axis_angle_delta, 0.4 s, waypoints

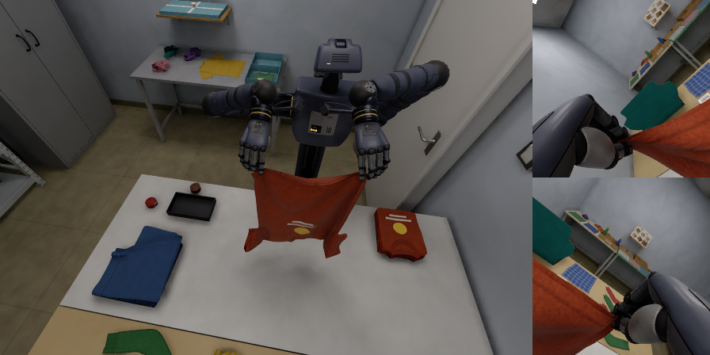R 603 -214 1369, 37 -1 -93, 93 0 37, 0, tips 14 45 124, 23 53 126, 4 44 122, -13 47 121, -28 49 109. L 608 73 1406, 42 24 -88, -90 2 -43, 0, tips 15 -40 125, 21 -51 126, 3 -47 125, -12 -47 122, -28 -49 109. Base. Camera 1061 -127 1908, -62 -9 -78, -16 99 2

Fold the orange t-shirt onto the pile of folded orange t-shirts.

right position: 0.2 -0.5 3.4; rotation: -0.80 -0.43 -0.42 8.1; thumb: 0.5 3.2 -1.8; index: -0.4 -2.3 -1.1; middle: 0.1 -0.4 -0.3; ring: 0.0 0.0 0.0; little: 0.0 0.0 0.0
left position: -0.1 0.0 -0.3; rotation: 0.53 0.32 0.79 1.3; thumb: 0.4 -3.5 -1.8; index: -0.2 2.1 -1.0; middle: 0.2 0.8 -0.5; ring: 0.0 0.0 0.0; little: 0.0 0.0 0.0
